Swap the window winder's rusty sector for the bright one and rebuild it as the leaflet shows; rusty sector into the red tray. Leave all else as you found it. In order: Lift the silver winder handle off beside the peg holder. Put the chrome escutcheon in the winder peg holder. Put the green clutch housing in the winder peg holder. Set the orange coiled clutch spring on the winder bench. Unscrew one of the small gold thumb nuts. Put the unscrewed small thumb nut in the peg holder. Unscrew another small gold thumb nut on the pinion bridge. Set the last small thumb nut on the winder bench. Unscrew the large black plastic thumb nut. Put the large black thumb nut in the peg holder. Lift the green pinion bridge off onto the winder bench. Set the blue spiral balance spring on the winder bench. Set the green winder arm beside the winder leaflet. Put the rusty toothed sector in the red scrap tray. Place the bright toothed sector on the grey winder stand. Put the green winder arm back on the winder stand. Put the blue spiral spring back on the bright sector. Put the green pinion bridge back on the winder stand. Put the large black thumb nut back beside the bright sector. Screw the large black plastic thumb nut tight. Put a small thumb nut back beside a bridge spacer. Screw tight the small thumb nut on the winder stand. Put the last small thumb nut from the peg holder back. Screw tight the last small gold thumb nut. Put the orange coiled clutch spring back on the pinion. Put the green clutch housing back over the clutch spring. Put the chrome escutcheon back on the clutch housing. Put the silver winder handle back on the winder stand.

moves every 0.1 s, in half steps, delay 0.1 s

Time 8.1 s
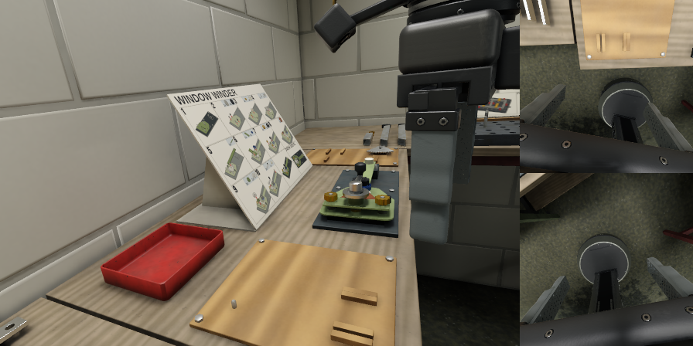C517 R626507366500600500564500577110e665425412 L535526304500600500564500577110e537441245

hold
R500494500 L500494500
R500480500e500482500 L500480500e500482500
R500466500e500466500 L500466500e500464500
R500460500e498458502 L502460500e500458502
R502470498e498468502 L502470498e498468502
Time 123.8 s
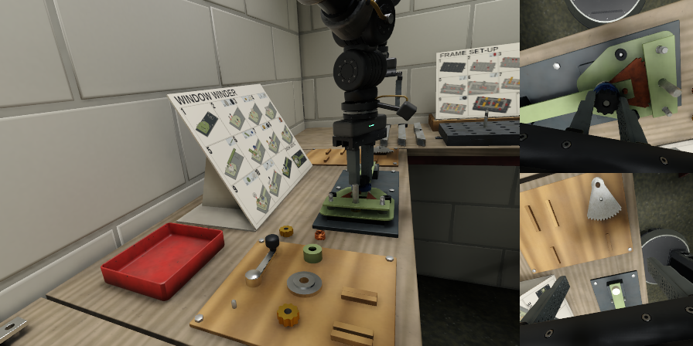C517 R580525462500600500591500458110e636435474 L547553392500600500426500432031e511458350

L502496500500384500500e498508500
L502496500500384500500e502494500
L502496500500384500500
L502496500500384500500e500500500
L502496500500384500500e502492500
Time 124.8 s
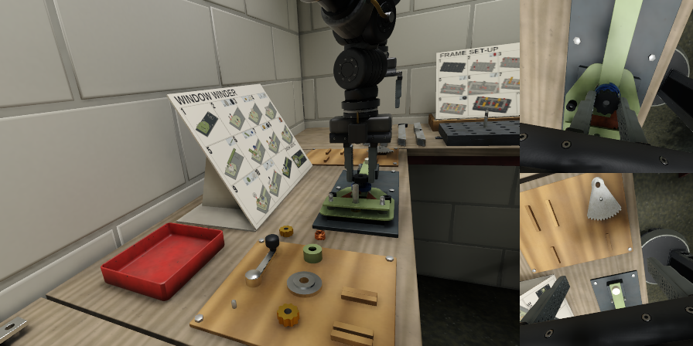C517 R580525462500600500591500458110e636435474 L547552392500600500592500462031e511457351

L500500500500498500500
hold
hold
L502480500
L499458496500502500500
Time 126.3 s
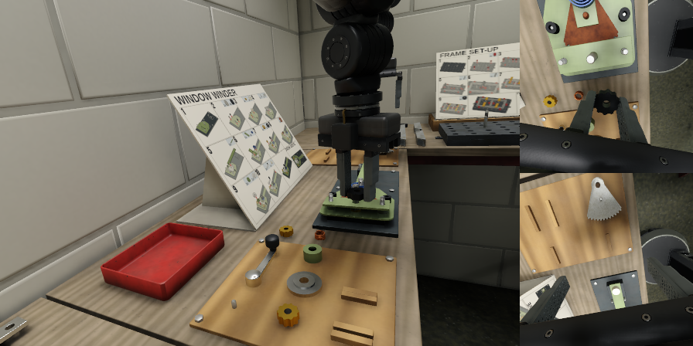C517 R580525462500600500591500458110e636435474 L534547357500600501566500425031e493450325

L465534410498538500500
L469544421500534500500e471538428
L480554450500522500500
L493556478500510500500
L499544496
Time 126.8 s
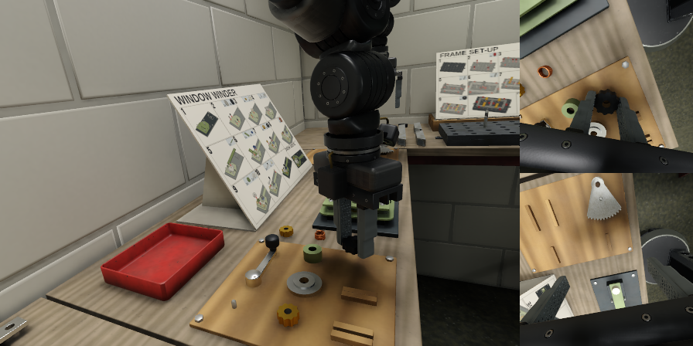C517 R580525462500600500591500458110e636435474 L527558338501600500543500409031e485460306

L500528500
L500512502500500502500
hold
hold
hold
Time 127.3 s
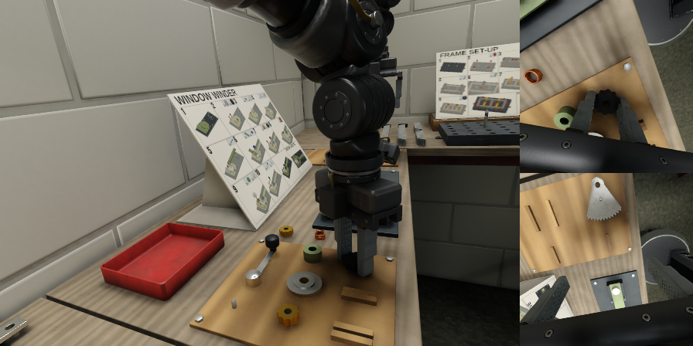C517 R580525462500600500591500458110e636435474 L527563338500600500542500409031e484466306

L500500500
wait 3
L500500500500500500512
hold
L500502500
hold
hold
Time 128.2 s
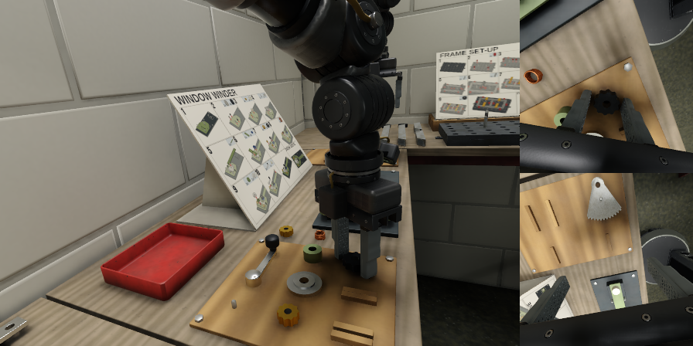C517 R580525462500600500591500458110e636435474 L527563338500600500542500409043e484466306

hold
L500482500500500500505
L502464502500502500500
L508446520500514500500
L516438540500530500500
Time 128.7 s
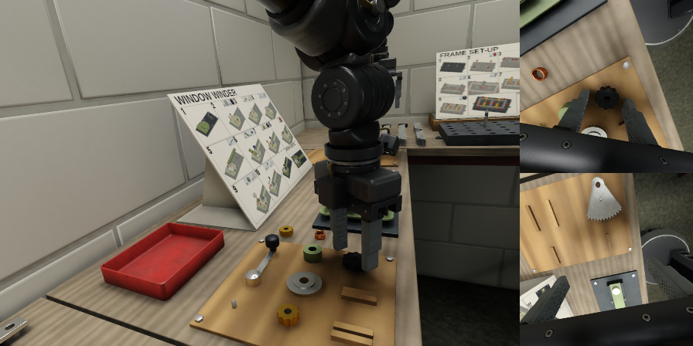C517 R580525462500600500591500458110e636435474 L527559339500600500541500409048e485463306

L524442567500546500500
L528456584500558500500
L532464593500564500500e540464579
L532468593500566500500e544466578
L533478591500566500500
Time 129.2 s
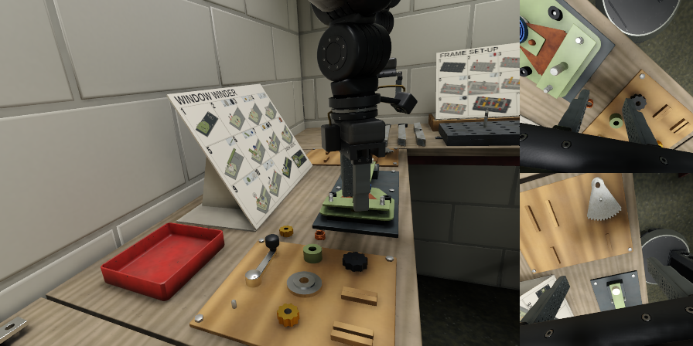C517 R580525462500600500591500458110e636435474 L533546358500600500495500400048e491451321

L532494587500562498500
L521530560500544498500
L510560529500522500500
L501562506
L500544500
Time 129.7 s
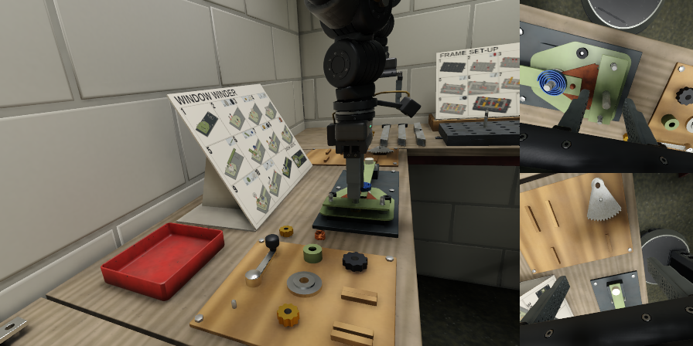C517 R580525462500600500591500458110e636435474 L539552374500600499458499409048e499454336

L500522498
hold
hold
hold
hold
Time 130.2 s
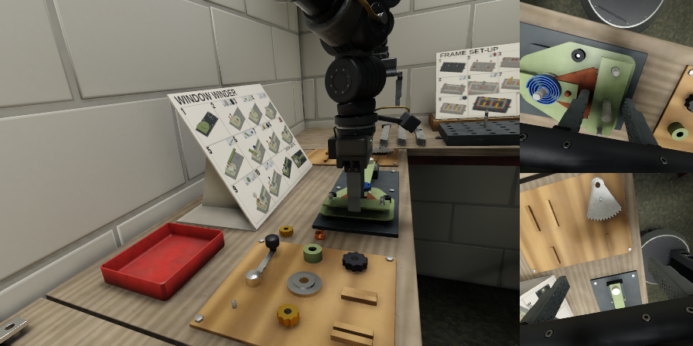C517 R580525462500600500591500458110e636435474 L539556374500600500458500409048e499459338

L498498500500500500460
L500498500500500500460
L500500500500500500460
hold
L500500500500500500490
L500500500500500500490
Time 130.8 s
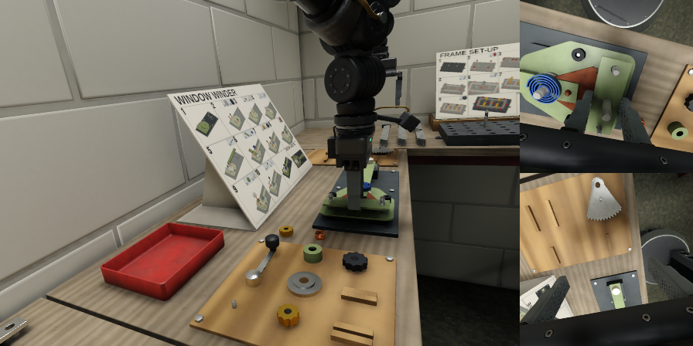C517 R580525462500600500591500458110e636435474 L539556374500600500458500409037e499459338

L500500500500500500490
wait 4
L500484500
L500466500
L500452500e500454490
L500448498
L500436500500498500500
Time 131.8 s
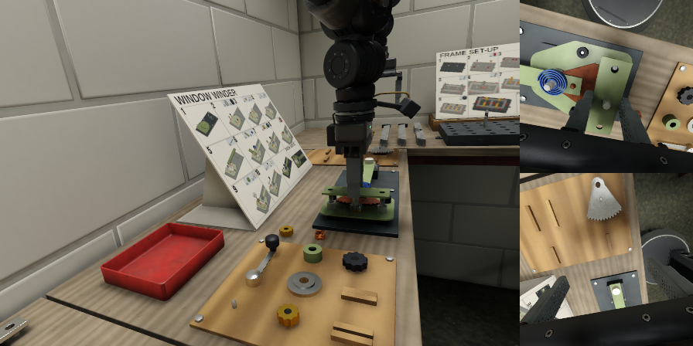C517 R580525462500600500591500458110e636435474 L539549374500600500458500409037e500454337

L495432503500492500500
L479448512500466500500
L465474521500436500500
L453508526500418500500
L450534530500412500500
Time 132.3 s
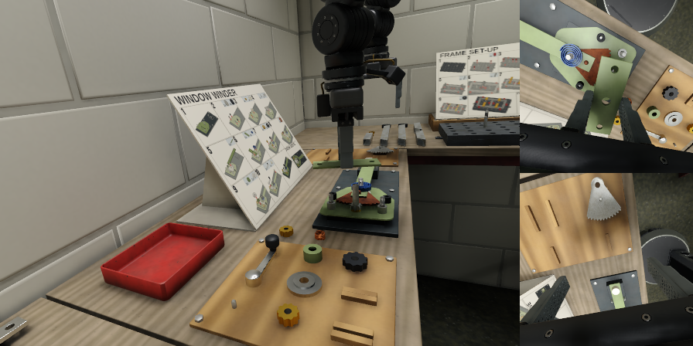C517 R580525462500600500591500458110e636435474 L534537377500600500488500401037e499444333

L448548529500410500500e491544504
L451548528502410500500e491542502
L451546528502410502500e493546505
L453548528500412502500e500532510
L453554528500416500500e503532513
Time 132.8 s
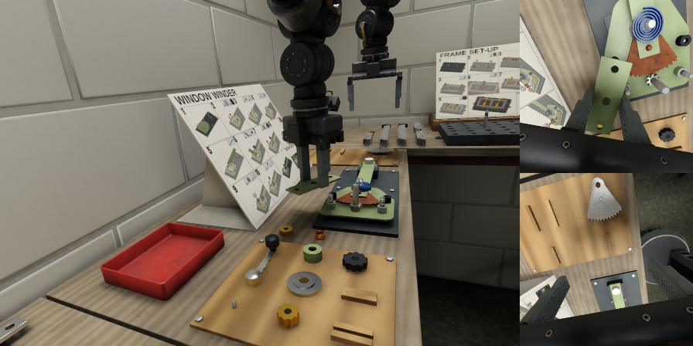C517 R580525462500600500591500458110e636435474 L521549384500600500564500423037e497455333

L457558525502424500500e502542511
L474556515502452500500
L490548506500480502500
L500534500
L502520500
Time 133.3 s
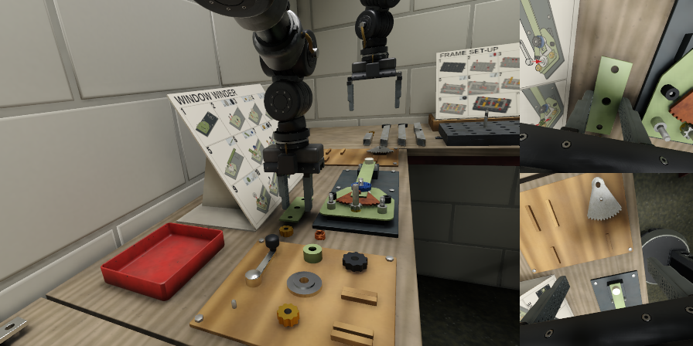C517 R580525462500600500591500458110e636435474 L513563388500600500591500459037e498466336

hold
L500502500
hold
hold
L500500500500500500511
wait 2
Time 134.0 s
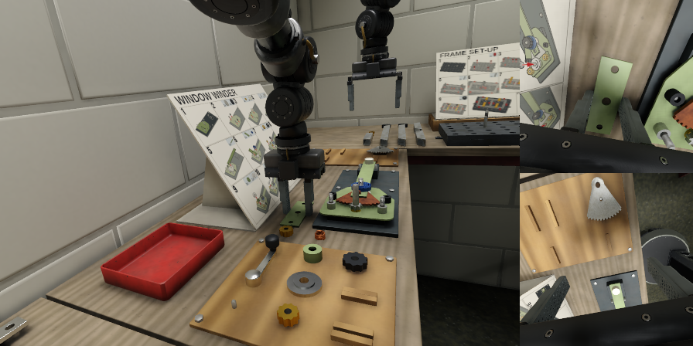C517 R580525462500600500591500458110e636435474 L513565388500600499591500458037e498468337

hold
hold
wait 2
L500480500
L504458499
L524434501
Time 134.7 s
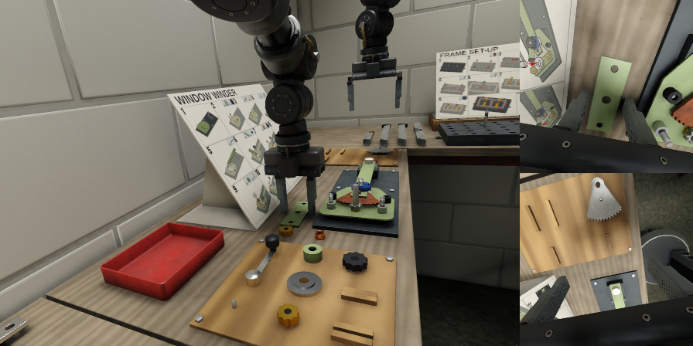C517 R580525462500600500591500458110e636435474 L513562388500600500591500458048e498467337

L549426503500500500500
L580438508e523452524
L600460510e538450539
L610474510e548460550
L606484510e548480550
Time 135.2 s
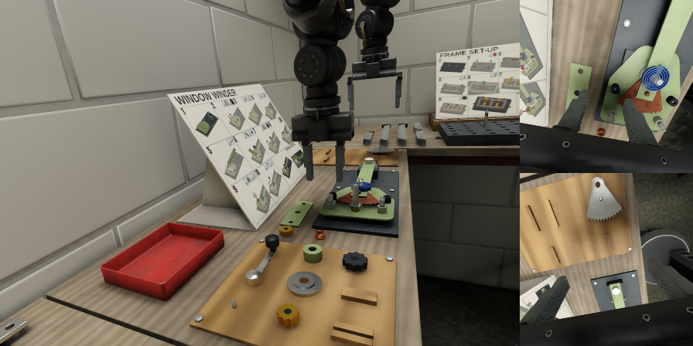C517 R580525462500600500591500458110e636435474 L531548390499600500591501458048e502455341

L585512507
L556540504
L526548502500500498500
L508540502
L500524500
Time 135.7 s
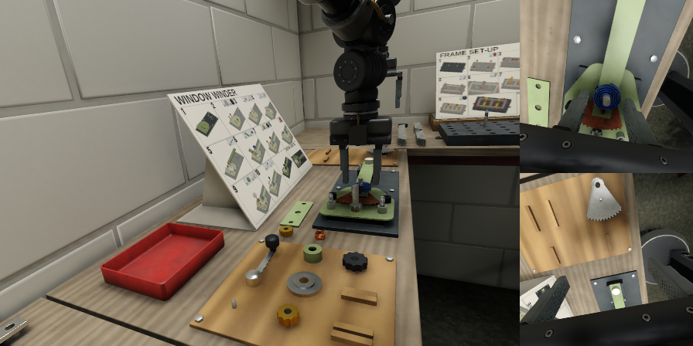C517 R580525462500600500591500458110e636435474 L547554392500600500591500458048e511458351

hold
hold
hold
hold
L500500500500500500460
L500500500500500500460
